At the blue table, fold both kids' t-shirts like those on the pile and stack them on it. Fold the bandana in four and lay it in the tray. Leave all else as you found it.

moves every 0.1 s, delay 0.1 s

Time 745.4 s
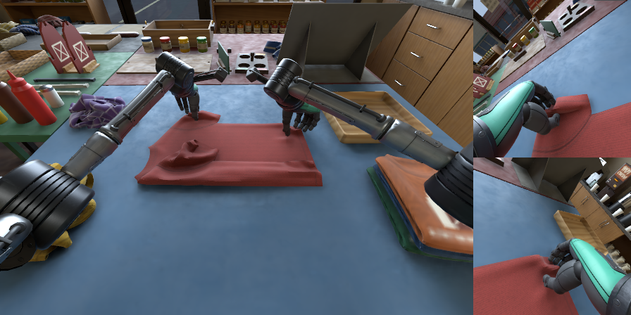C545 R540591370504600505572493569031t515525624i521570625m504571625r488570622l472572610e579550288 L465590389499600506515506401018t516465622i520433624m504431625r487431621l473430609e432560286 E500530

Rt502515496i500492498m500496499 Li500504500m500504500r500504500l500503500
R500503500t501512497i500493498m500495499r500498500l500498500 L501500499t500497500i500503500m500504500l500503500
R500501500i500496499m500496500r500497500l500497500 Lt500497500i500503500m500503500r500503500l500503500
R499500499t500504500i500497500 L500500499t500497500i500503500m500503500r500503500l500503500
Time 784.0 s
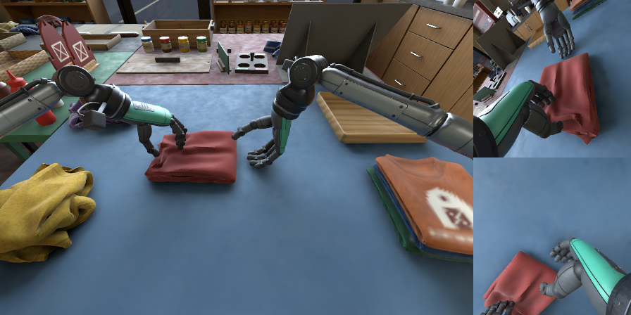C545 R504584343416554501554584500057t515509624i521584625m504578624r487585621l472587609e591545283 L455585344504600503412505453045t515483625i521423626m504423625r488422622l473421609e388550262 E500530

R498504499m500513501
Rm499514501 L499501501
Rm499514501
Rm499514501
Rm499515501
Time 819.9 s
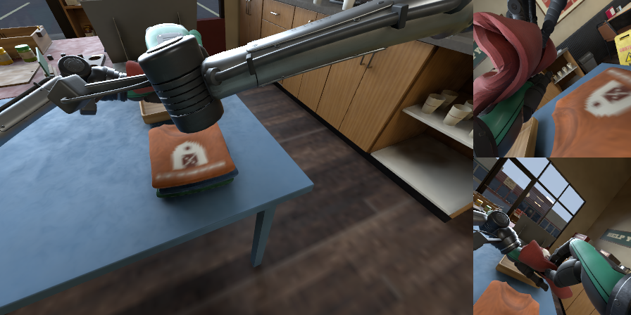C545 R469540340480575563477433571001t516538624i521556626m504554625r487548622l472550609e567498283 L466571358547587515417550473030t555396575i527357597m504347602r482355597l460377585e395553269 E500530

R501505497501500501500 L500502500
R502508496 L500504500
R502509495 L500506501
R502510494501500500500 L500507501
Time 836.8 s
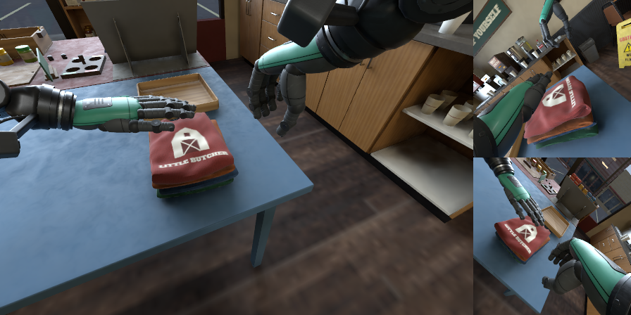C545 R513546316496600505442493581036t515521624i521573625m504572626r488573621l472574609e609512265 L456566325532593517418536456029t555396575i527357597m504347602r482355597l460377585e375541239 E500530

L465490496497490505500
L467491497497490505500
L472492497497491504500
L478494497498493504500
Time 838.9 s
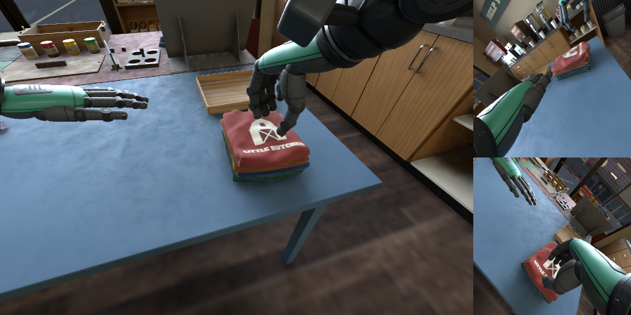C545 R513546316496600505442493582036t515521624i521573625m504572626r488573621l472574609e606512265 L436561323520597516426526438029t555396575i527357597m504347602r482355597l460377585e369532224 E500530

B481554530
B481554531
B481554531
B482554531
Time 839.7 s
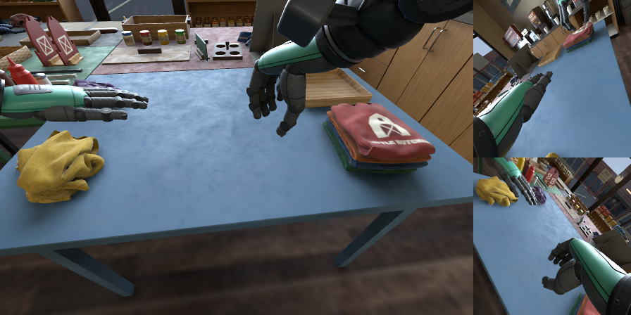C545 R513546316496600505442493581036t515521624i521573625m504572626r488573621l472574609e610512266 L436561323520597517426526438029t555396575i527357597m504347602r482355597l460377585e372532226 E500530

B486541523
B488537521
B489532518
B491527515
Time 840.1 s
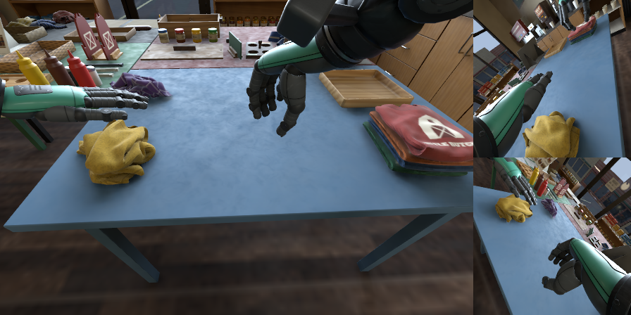C545 R513546316496600506442493581036t515521624i521573625m504572626r488573621l472574609e610512266 L436561323520597517426526438029t555396575i527357597m504347602r482355597l460377585e372532226 E500530

B493522512
B495516509
B497509505
hold
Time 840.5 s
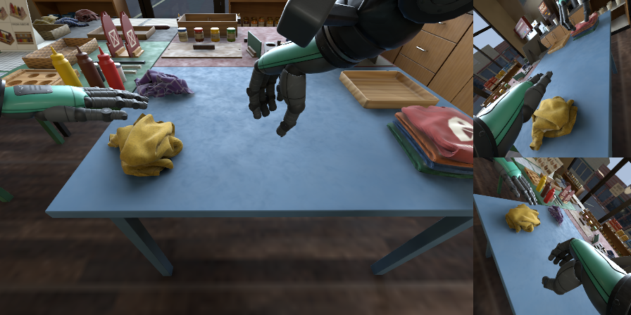C545 R513546316496600506442493581036t515521624i521573625m504572626r488573621l472574609e610512266 L436561323520597517426526438029t555396575i527357597m504347602r482355597l460377585e373532226 E500530

hold
hold
hold
hold
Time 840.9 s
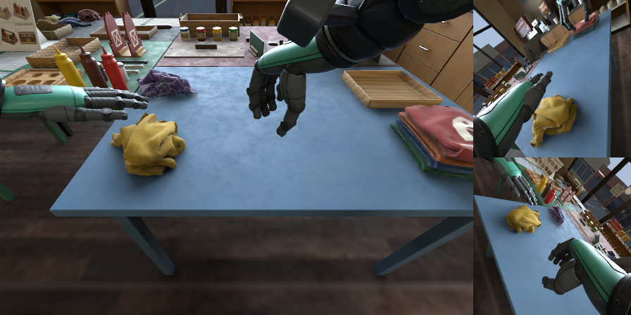C545 R513546316496600505442493582036t515521624i521573625m504572626r488573621l472574609e609512265 L436561323520597516426526438029t555396575i527357597m504347602r482355597l460377585e372532226 E500530

hold
hold
hold
Lt505503501i500502503m500500501
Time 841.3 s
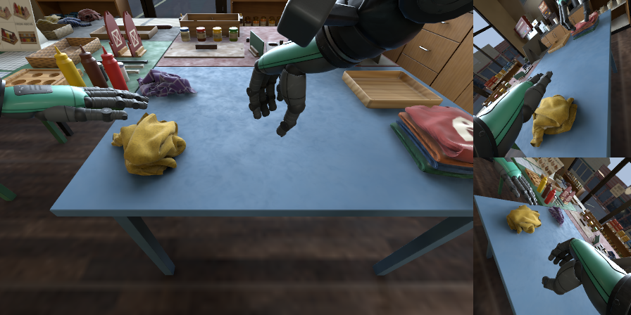C545 R513546316496600506442493581036t515521624i521573625m504572626r488573621l472574609e609512266 L436561323520597517426526438029t555396575i527357597m504347602r482355597l460377585e372532226 E500530

Lt520521512i498510511m500507508r500503503l501500500
Lt521550531i496524521m500518515r502512512l503503504
Lt498577544i495533523m500538521r503522518l506508509
Lt453591539i496524515m500533515r504529519l510516515
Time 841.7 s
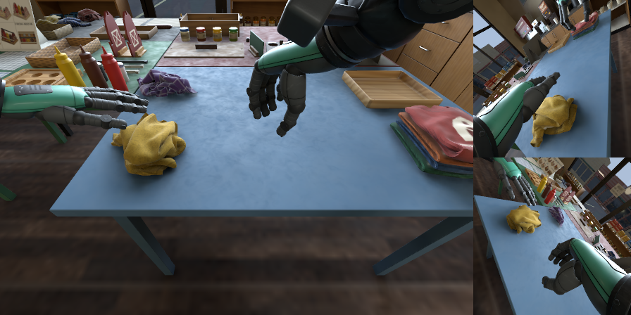C545 R513546316496600506442493581036t515521624i521573625m504572626r488573621l472574609e609512266 L436561323520597517426526438039t573415586i525366608m504354609r483359601l461378586e372532226 E500530

Lt440572520m500526507r503521511l508512511
Lt459540504i499507502m500512502r502516506l505507506
Lt480517497i500504502m500507501r501508503l503505503
Lt492506498
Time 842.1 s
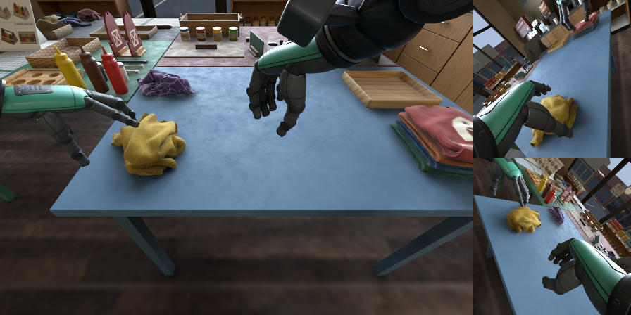C545 R513546316496600506442493581036t515521624i521573625m504572626r488573621l472574609e609512266 L436561323520597517426526438096t523506625i521391623m504391624r487388620l470393600e372532226 E500530

Lt495503499r500502501
Ll501502501
hold
Li500503501m500501500r500501500l500500501
L498500503500498500500t500494501i500510501m500507500r500506500l500503502
L494501508499496501500t500489501i500514501m500512500r500512500l500507504
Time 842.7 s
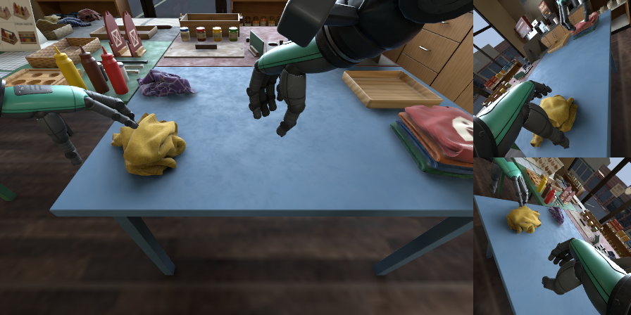C545 R513546316496600505442493581036t515521624i521573625m504572626r488573621l472574609e609512266 L436561323520597517426526438096t515512623i521394624m504394625r487393622l472397603e372532226 E500530

L491502513498494502500t500492501i500506500m500512500r500512500
L487503517498491503500t500494500i500504500m500505500r500505500l500506503
L485504521497489504500i500502500r500504500
L483504524496488504500t500493501i500506500m500501500l500503501
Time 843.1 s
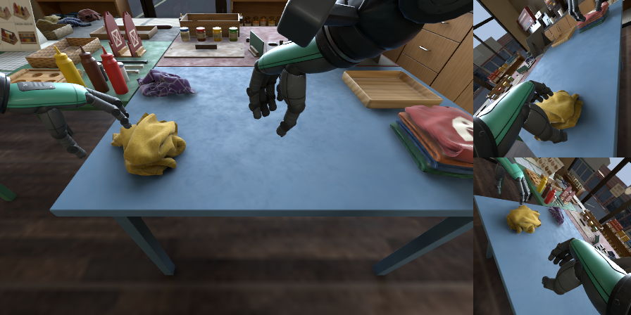C545 R513546316496600506442493581036t515521624i521573625m504572626r488573621l472574609e609512266 L432562328516597516432523431082t515502624i521406625m504406625r487406622l472404606e372534229 E500530

L481505527496486504500t500497500i500501500m500502500
L479506529496485504500t500494500i500503500
L479506529496486504500t500501499i500498500
L479505529496486503500m500501500
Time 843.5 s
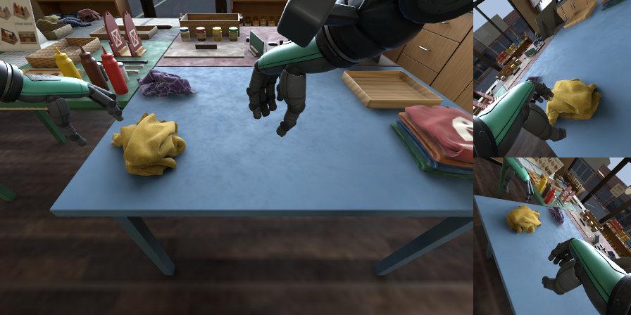C545 R513546316496600506442493582036t515521624i521573625m504572626r488573621l472574609e609512266 L424564339508599511446514417074t516497625i521409625m504407625r487408622l472407608e374538238 E500530

L480505528496486503500i500498500
L481505527495486503500t500501500
L482505524496487503500
L484504522497489502500
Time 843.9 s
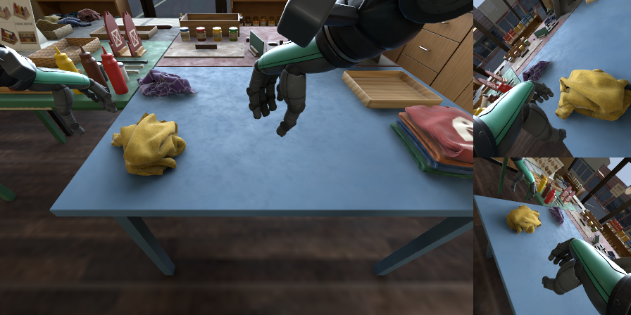C545 R513546316496600506442493582036t515521624i521573625m504572626r488573621l472574609e609512266 L415567350503600505463506407075t515498624i521408625m504408625r487408622l472407607e378541248 E500530

L487503518497491502500
L491502513498494502500
L495501507499496501500
L498500503
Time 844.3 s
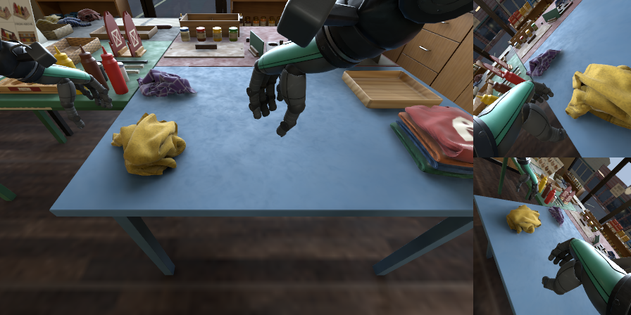C545 R513546316496600506442493581036t515521624i521573625m504572626r488573621l472574609e609512265 L409568358500600500476500403075t515498624i521408625m504408625r487408622l472407607e382542255 E500530

hold
hold
L500501499
L502504499500496500500
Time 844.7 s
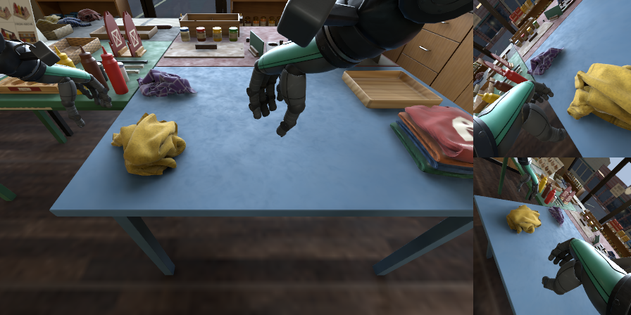C545 R513546316496600506442493581036t515521624i521573625m504572626r488573621l472574609e609512266 L408568359500600500477500403075t515498624i521408625m504408625r487408622l472407607e383542256 E500530

L505508499501492500500
L508513499502489500500e497500495
L509516499502487500500
L509517499501486500500
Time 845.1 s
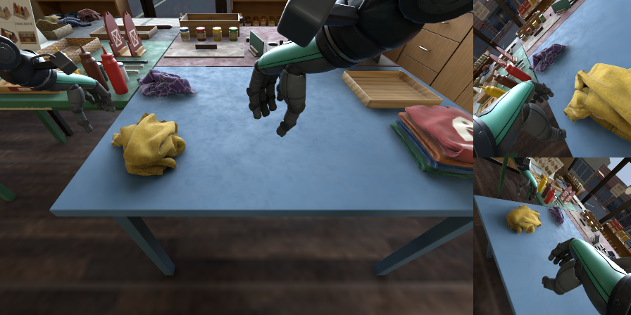C545 R513546316496600505442493581036t515521624i521573625m504572626r488573621l472574609e609512266 L411573358500600502490502401075t515498624i521408625m504408625r487408622l472407607e382543255 E500530

L509518499501487500500
L508518499501490500500
L506517499501494500500
L503516499500497500500
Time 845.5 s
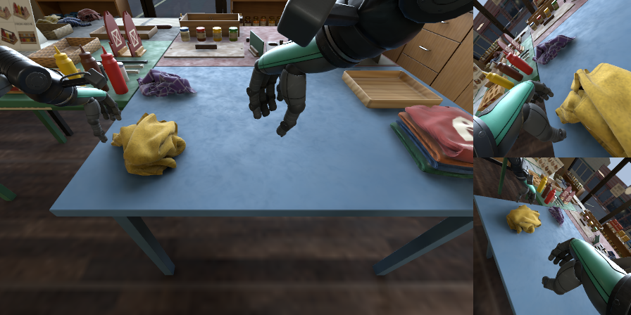C545 R513546316496600505442493582036t515521624i521573625m504572626r488573621l472574609e609512265 L414580358500600503507503400075t515498624i521408625m504408625r487408622l472407607e382545254 E500530

L501515499500499500500
L500514500
L500513500
L500510500
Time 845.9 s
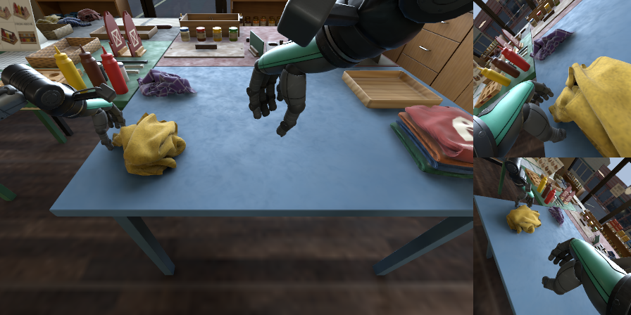C545 R513546316496600506442493581036t515521624i521573625m504572626r488573621l472574609e609512265 L414587358500600503508503400075t515498624i521408625m504408625r487408622l472407607e382547254 E500530

L500508499
hold
hold
L500500500
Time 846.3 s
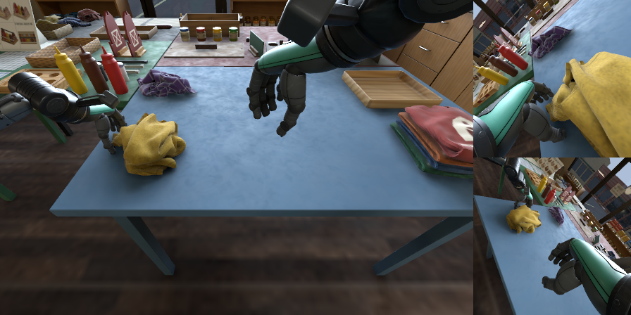C545 R513546316496600506442493581036t515521624i521573625m504572626r488573621l472574609e609512266 L414590358500600503508503400075t515499624i521408625m504408625r487408622l472407607e382548254 E500530

hold
hold
Lt499499501
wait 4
Lt500498499i500503500m500503500r500503500l500502501
hold
Lt500500499i500501500m500501500
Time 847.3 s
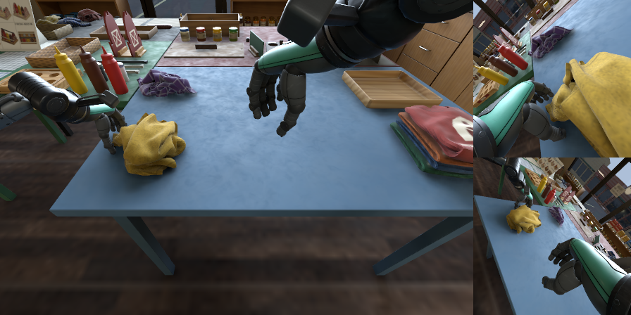C545 R513546316496600506442493581036t515521624i521573625m504572626r488573621l472574609e609512266 L415590358500600503508503400073t515498624i521410625m504409625r487409622l472407608e382548254 E500530

Lt500494500i500504500m500502500
Lt500488501i500508500m500505500r500503500l500503501
Lt501481500i500511500m500507500
Lt501479499i500511500m500508500
Lt500504500i500496500m500499500
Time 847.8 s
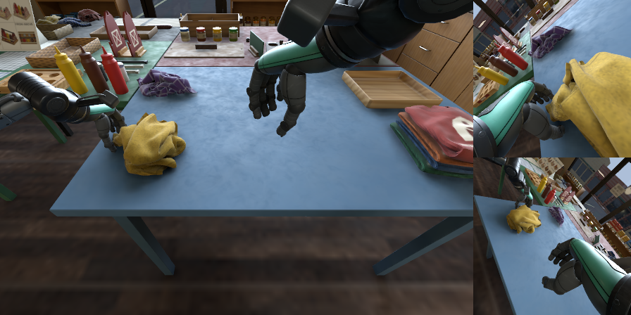C545 R513546316496600506442493581036t515521624i521573625m504572626r488573621l472574609e609512266 L415590358500600503508503400058t515489625i521418625m504415625r487413622l472411609e382548254 E500530

Lt499512500
L500501500t499518500
Lt499513499
hold
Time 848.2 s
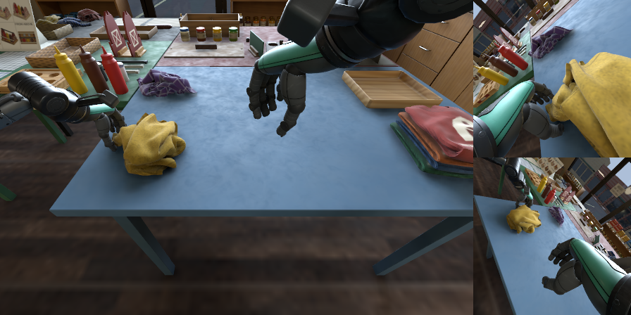C545 R513546316496600506442493581036t515521624i521573625m504572626r488573621l472574609e609512266 L414590358500600503508503400061t515491624i521415625m504414625r487413622l472411609e382548254 E500530

Lt500498500i500501500r500505500l500505500
Lt501488500i500505500m500502500r500503500l500503500
Lt501480500i500508500m500504500
Lt501475498i500510499m500506499
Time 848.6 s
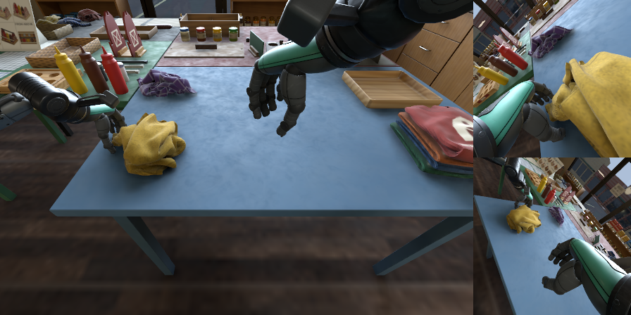C545 R513546316496600506442493581036t515521624i521573625m504572626r488573621l472574609e609512266 L415590358500600503508503400065t515495624i521415625m504414625r487416622l472415610e382548254 E500530

Lt500501500i500498500m500501500
Lt499510500
Lt499516501
Lt499513500
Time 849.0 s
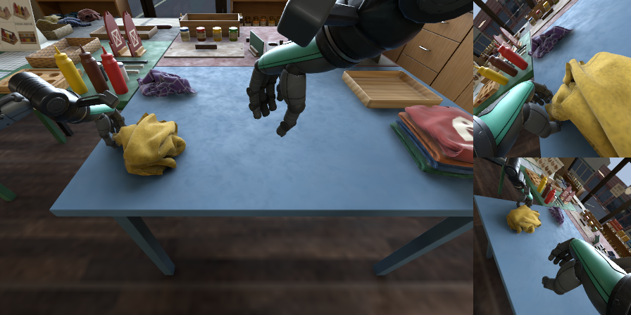C545 R513546316496600505442493581036t515521624i521573625m504572626r488573621l472574609e609512266 L415590358500600503508503400049t515482624i521419625m504417625r488416622l472415609e382548254 E500530

Lt500509500
Lt500506500
Lt500498500i500501500r500503500l500503500
Lt501491500i500504500m500502500
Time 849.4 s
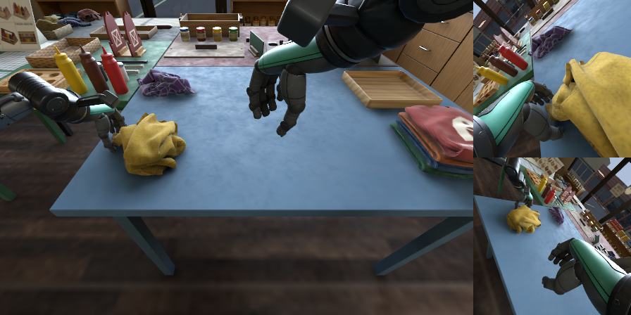C545 R513546316496600506442493581036t515521624i521573625m504572626r488573621l472574609e609512266 L414590358500600503508503400062t515494624i521417625m504417625r488416622l472415609e382548254 E500530

Lt501483500i500507500m500504500
Lt502476498i500510499m500506499
Lt501479497i500510499m500506499r500506500l500505500
Lt499507500i500496500m500499500r500500499l500499500
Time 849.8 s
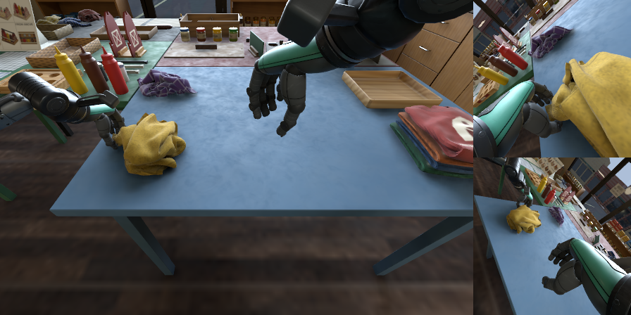C545 R513546316496600506442493581036t515521624i521573625m504572626r488573621l472574609e609512266 L415590358500600503508503400033t516472623i521427625m504422624r488420622l472419609e382548254 E500530

Lt499517502r500499500l500499500
Lt499521502
Lt499515500
Lt499511500
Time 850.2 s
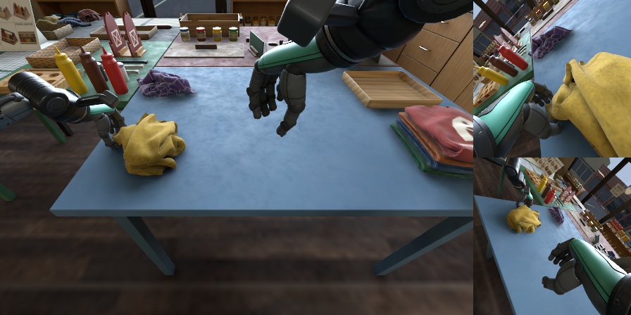C545 R513546316496600506442493581036t515521624i521573625m504572626r488573621l472574609e609512266 L414590358500600503508503400053t515487624i521420625m504420625r487419622l472418609e382548254 E500530

Lt500499500i500501500r500504500l500504500
Lt501489500i500503500m500501500r500503500l500502500
Lt501480499i500507500m500503500
Lt502474497i500510499m500505499r500503500l500503500
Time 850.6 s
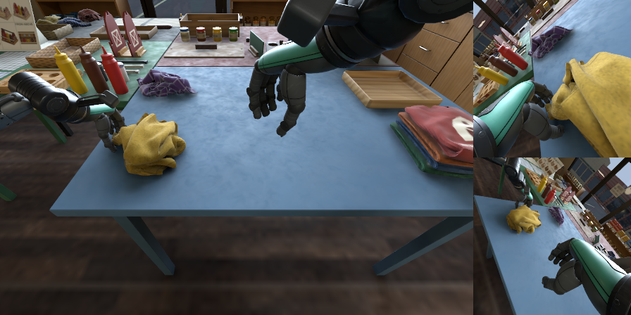C545 R513546316496600506442493581036t515521624i521573625m504572626r488573621l472574609e609512266 L415590358500600503508503400052t515488624i521421625m504420625r488422622l472420609e382548254 E500530

Lt501479496i500510499m500506499r500504500l500504500
Lt499509501i500497500m500500501r500499500l500499500
Li500493501m500498501r500498500
Lt499516503i500491501
